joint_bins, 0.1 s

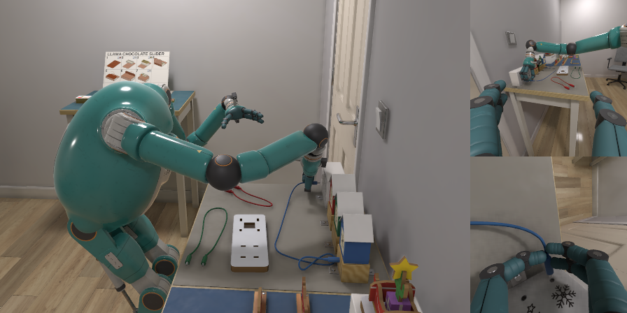R joints 90 50 -46 72 -83 82 136, 620 -115 28, 1 50 -87, 17 85 49, 1, tips 0 -12 130, 12 4 132, -12 9 130. L joints 30 28 31 126 -71 84 -137, 404 185 147, 25 -97 -7, -96 -24 -13, 126, tips 0 75 145, 12 -74 147, -12 -74 147. Torso joints 399. Base. Camera 430 -1385 623, -3 93 -37, 100 3 -2

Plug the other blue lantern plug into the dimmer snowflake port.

129 127 128 126 128 128 127 0 128 128 128 128 128 128 128 128 128 128 128 128 128 128 128 128 255 128 128 128 128 128 128 128 128 128 128 128 128 128
